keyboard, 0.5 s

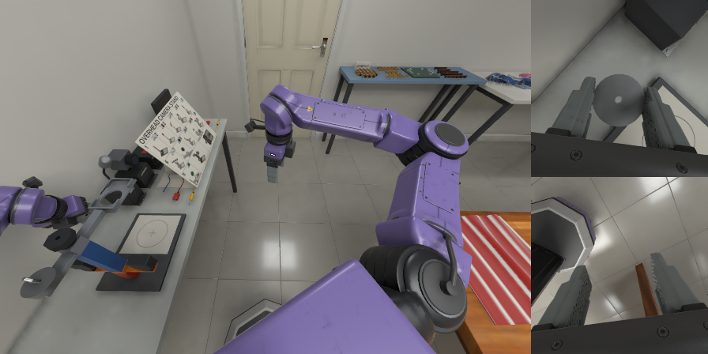R 34 407 384, 0 100 1, 34 -1 94, 65. L -576 507 283, -24 89 39, 85 0 52, 51. Base. Camera 658, 0 75 66, 100 0 0

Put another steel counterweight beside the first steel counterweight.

L> d35 r101 s40 q15 x10
